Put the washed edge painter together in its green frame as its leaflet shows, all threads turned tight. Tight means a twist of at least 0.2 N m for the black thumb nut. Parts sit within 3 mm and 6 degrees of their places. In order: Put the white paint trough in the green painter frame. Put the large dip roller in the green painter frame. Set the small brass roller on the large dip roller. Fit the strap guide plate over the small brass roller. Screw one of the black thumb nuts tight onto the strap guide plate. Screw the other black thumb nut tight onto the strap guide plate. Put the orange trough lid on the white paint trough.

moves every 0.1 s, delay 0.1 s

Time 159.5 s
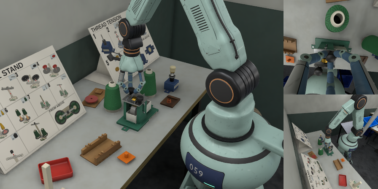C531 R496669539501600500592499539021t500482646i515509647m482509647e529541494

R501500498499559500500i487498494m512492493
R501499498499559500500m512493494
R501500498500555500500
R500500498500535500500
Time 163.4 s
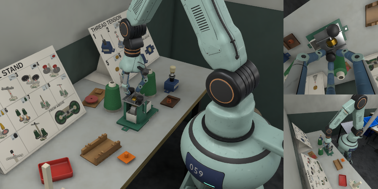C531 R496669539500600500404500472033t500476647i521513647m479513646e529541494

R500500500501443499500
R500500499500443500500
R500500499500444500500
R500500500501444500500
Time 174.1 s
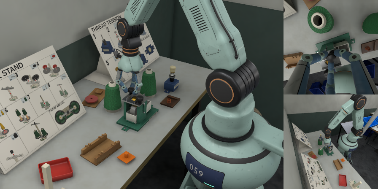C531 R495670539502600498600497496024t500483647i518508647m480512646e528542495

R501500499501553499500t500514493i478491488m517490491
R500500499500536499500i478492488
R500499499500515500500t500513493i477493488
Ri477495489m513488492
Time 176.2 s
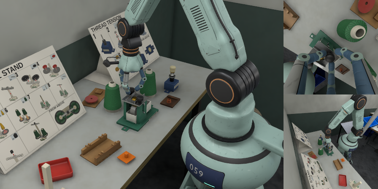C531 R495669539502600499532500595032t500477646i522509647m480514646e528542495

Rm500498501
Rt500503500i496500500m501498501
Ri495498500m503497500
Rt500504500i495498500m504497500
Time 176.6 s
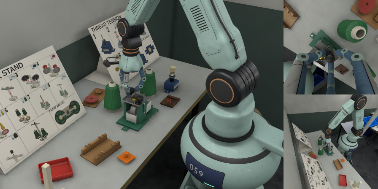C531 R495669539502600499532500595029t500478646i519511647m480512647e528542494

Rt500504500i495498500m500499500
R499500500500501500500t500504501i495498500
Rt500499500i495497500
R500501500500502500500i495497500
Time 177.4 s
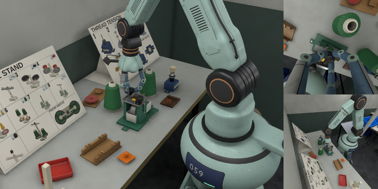C531 R495669539502600499572500570020t500483646i514505646m483515646e528542495

R500500499500550500500t500513494i481494489m516484490
R500499499501550500500t500513494i480495489m515482490
R500499499501550500500i479497489m513479489
R499499499500551500500i478498489
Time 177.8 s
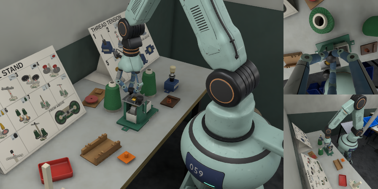C531 R495670539501600500600499503020t500484646i515502646m487518646e528542494

R499499499499552500500i476499488m510476489
R499499498500549500500i476503489m508472490
R499499498500534499500t501512494i476507490m507471490
R498499498500514500500t501512494i475509490m506470490
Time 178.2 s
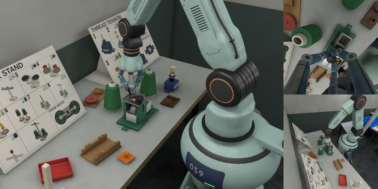C531 R495670540501600499581499441018t500486645i515498645m489519645e528542495

hold
R498499497500501500500t501512493
Rt501513493
Rt501513493
R499500499500500500500t502512494
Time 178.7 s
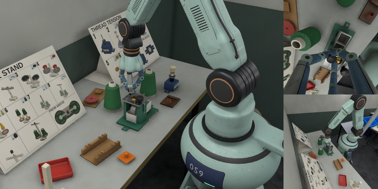C531 R495670540501600499579499439018t500486645i515498645m489519645e528542495

Rt502512494
Rt502512494
Rt502513494
R500500500500500500500t502513494
Rt502513493
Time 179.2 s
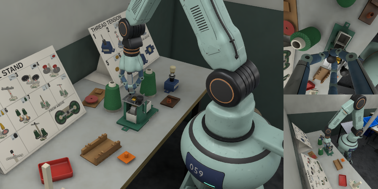C531 R496670540501600499580499439018t500485646i514498645m488519645e528542495

R499500499t502513493
Rt502513493
Rt502513493
Rt501507497i488501495m507485495
Rt500501500i499500500m501498500
Rt500498500i502501500m498501500
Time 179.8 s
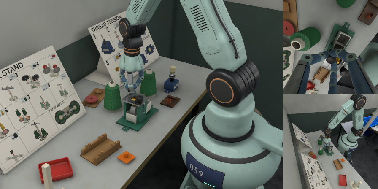C531 R496670540501600499579499439019t500485646i514497645m488520645e528542495

Rt500496500i503503500m496501500
Rt500491500i509509500m490501500
Rt500490501i511511501m489501501
Ri508515501m489496501
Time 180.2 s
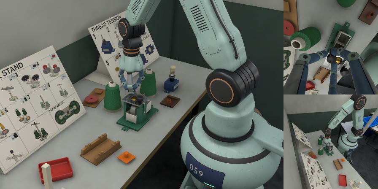C531 R495670540501600499579499439034t500477646i521504645m480522645e528542495

Rt500497500i502509501m493495501
R499495499500498500500t500499500i499505501m498497501
R497486495501494500500i498501501m498496501
R495482486502484501500m499495500
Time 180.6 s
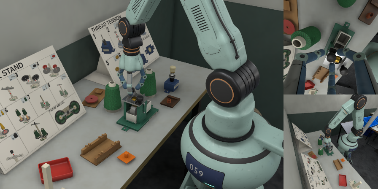C531 R495667539501600500582499442041t500474646i524513646m474519647e529540493

R493486473503470501500m502495500
R492493466504461501500m503496500
R492498466505457502500
R493500468505456501500m502499500
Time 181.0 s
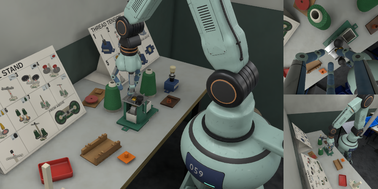C531 R492663526497600506600503493038t500474646i523513647m476514647e534536482

R495501470505455500500
R497503471504455500500
R498503473503456499500
R498504474503456498500
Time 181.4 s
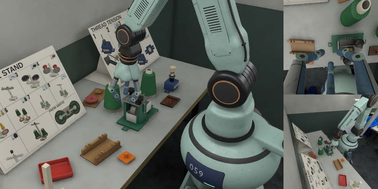C531 R490664513493599509582501557037t500474647i523513647m477514647e537534475

R498504474503456497500
R499505474503456495500
R500505474502456494500
R501506474502455494500
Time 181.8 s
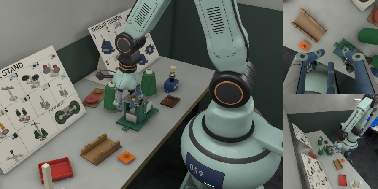C531 R490667502494599509529494596037t500474647i523513647m477514647e537534471

R501507475501456493500
R501508475501457492500
R502509474500457491500
R503511473499456489500
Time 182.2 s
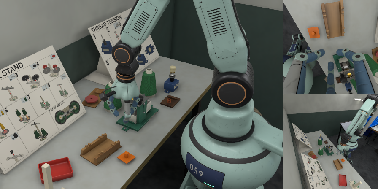C531 R491670491500600509462492592037t500474647i523513647m477514647e534535467

R503513473499457489500
R502516472499457489500
R504521472498458488500
R504523476498463490500
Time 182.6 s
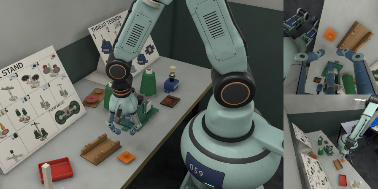C531 R493677479512599512414505550037t500474646i523513647m477514647e526539463

R502524484498471493500
R501519492498481496500
R501509497498492498500
hold
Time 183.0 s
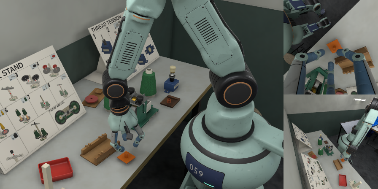C531 R494685475516598514403513522037t500474647i523513647m477514647e518544460

R500500500
hold
R499504500500500500500t500505500i495498500m505497500
R497513500500499500500
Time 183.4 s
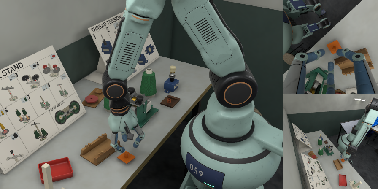C531 R494685475516598513403513522036t500474647i522513647m477513647e518545460

R497519500t500505500i495497500m505497500
R498519500500499500500t500505500i496497500m505497500
R499516500t500503499i496497498m504497498
R500512500t500503500i498499500m502499500
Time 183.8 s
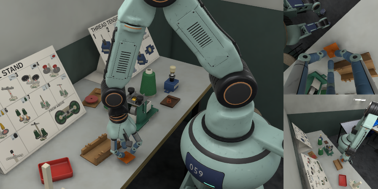C531 R493693475516598514403513520022t500481646i517509647m484509647e510550460

R500507500t500503499i496498498m504497498
Rt500501501i500500501m500500501
hold
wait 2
Rt500506500i496497500m505498500
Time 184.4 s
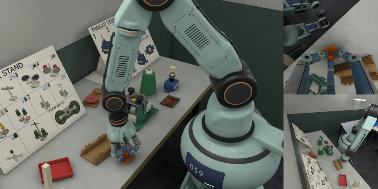C531 R493695475516598514403513520019t500482647i516509647m485509647e509552460

hold
Rt500506500i495497500m505497500
Rt500506500i495497500m505497500
Rt500504498i495498498m504497498
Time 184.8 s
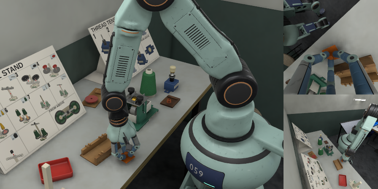C531 R493695475516598514403513520011t500488648i513507648m488507648e509551460

Rt500507495i491495494m509495494
Rt500510493i487493491m514492491
Rm513492492
R500495501500502501500
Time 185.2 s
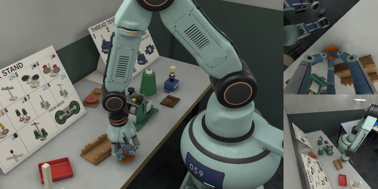C531 R493695475516598514403513520009t500489646i511506646m489507647e509552460

R500483501500505502500t500509496
R499469506500513504500
R500457515499526509500
R501454525499536513500
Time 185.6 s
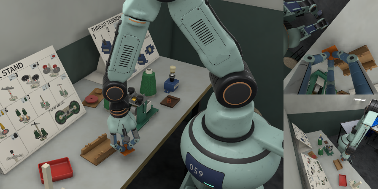C531 R493683478510599510409506541009t500489646i511506646m489506647e521542463

R501460532498540514500
R501467535498542513500
R501474536498543512500
R502478536498543510500
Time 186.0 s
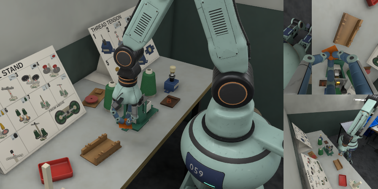C531 R492668492494600504451493587009t500489646i511506646m489506647e539533468

R503480537498543508500
R504483537497544506500
R506485537496545506500
R507487538495544505500
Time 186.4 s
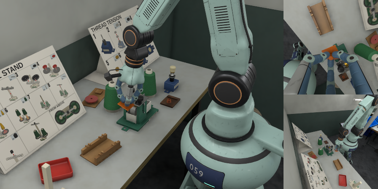C531 R494660508487599505516497599009t500489646i511506646m489506647e545531470

R509488539494543504500
R512491539493543503500
R514492540491544501500
R517494541488543499500
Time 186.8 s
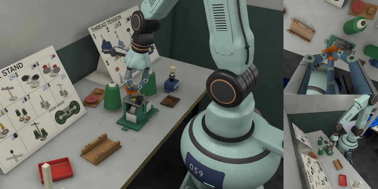C531 R498655524485599503573509568009t500489646i511506646m489506647e545532476

R520496543485541498500
R523503544484539497500
R526514544484537496500m513493492
R522529534488529497500
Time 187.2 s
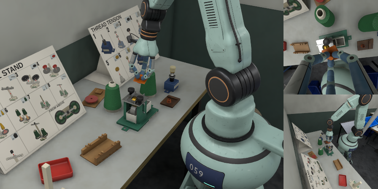C531 R508656543487598487598514512009t500489646i511506646m489506647e542536494

R511546517494515498500
R503551503
R500542499
R500528499
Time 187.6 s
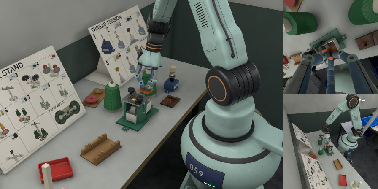C531 R510676547487598483599513498009t500489646i511506646m489506646e535545510

R500512499
hold
R500500500i489493494
R500500500
